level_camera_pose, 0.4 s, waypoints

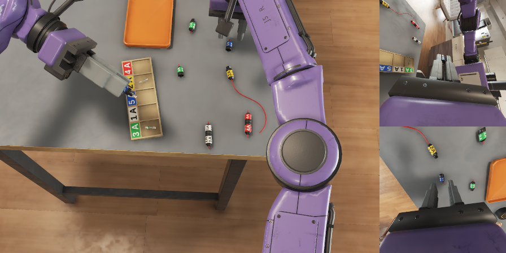R 84 720 490, 0 100 0, -99 0 12, 28. L -117 606 308, 82 29 -50, -10 -78 -62, 11. Camera 769, 0 93 36, 100 0 0
R521680372500600500401500512028 L471651327582529450490422438011

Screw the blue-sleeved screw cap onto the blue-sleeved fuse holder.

R521683372500600500401500513021 L471652327582528450489422438000
